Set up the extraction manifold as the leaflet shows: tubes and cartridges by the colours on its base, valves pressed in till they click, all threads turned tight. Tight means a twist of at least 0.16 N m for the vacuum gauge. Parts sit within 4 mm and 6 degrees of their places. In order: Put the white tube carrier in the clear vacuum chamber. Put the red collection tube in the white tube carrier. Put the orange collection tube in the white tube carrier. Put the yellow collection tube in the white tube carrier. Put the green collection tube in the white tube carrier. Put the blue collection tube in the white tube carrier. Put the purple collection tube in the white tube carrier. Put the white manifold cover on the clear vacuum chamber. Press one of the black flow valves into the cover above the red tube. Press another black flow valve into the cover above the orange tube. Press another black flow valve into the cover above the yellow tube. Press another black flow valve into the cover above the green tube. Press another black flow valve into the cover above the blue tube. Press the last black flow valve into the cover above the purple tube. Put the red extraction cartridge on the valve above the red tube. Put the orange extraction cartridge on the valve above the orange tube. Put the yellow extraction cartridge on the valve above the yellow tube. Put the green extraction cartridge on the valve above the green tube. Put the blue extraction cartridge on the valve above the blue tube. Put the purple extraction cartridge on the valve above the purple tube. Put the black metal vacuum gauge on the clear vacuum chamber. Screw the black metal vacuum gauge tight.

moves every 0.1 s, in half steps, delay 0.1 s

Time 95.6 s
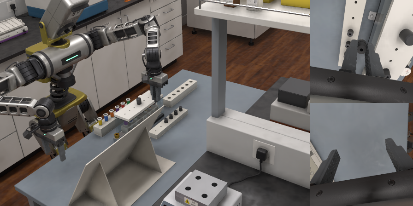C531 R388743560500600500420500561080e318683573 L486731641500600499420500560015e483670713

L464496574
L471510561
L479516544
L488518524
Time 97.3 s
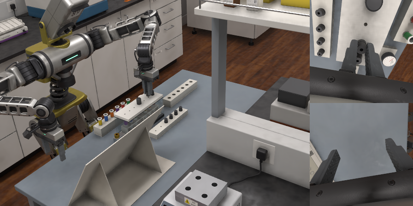C531 R388743560500600500420500561080e318683573 L478736659500600500420500560015e485671730

L500524500
L500524500
hold
hold
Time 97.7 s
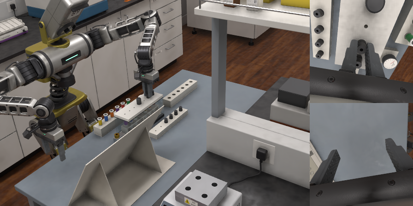C531 R388743560500600500420500561080e318683573 L478738659500600500420500560015e485671730

L500508500
L500502500500500500511
hold
hold
hold
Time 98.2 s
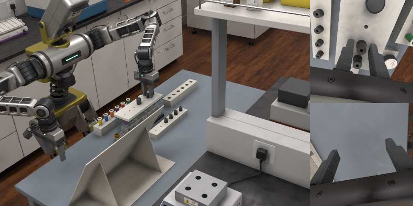C531 R389743560500600500420500561080e318683573 L477738659500600500420500560026e485671730

L500496500
L500486500
L500472498
L508466492
L517468481
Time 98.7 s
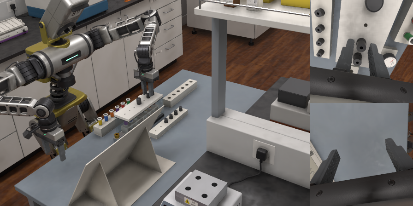C531 R389743560500600500420500561080e318683573 L478735659500600500420500560026e485670730

L535478467
L548492452
L556516446
L556540446
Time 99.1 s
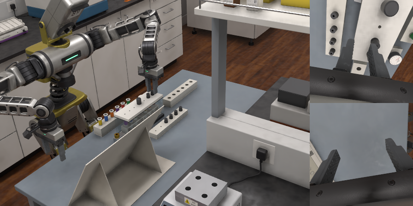C531 R389743560500600500420500561080e318683573 L486731651500600500420500560026e485670721

L548562454
L538574462
L526578475e499534463
L516574485
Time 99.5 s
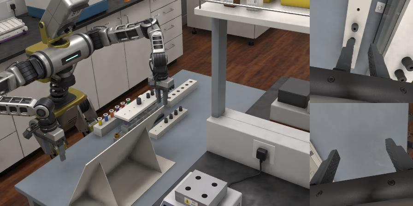C531 R389743560500600500420500561080e318683573 L495742642499600500420499560026e485677713

L506558493
L500540498
L502518500
L500506500
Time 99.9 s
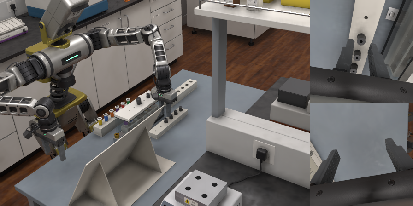C531 R389743560500600500420500561080e318683573 L497754640500600500420500560026e485682709

L500500500
hold
L500502500
L500514500
L500528500
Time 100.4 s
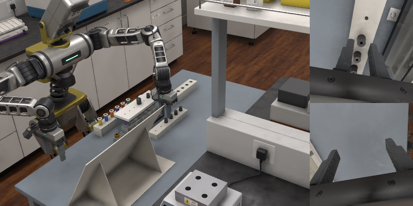C531 R389743560500600500420500561080e318683573 L497755640500600500420500560026e485683709

L500532500
L500526500
L500514500
hold
